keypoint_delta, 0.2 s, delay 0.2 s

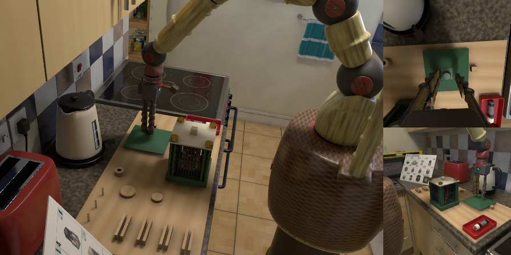R -78 736 1148, -1 100 0, 18 0 98, 44. Camera 1738, 6 54 84, 99 -11 0

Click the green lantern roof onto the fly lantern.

R500511500498501500498501500
